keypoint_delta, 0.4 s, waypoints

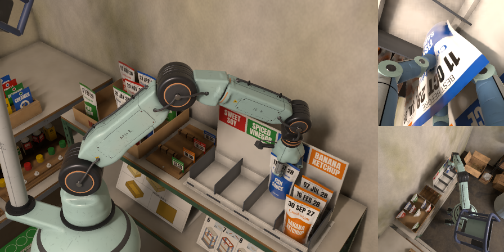R 296 976 941, 1 99 15, 62 -12 77, 11, tips 0 -15 146, 8 6 147, -13 7 146. Base. Camera 1146, 0 64 77, 100 1 0

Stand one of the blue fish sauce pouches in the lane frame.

R498526500509498508496501492t500505498i493495496m506497497 B500500500
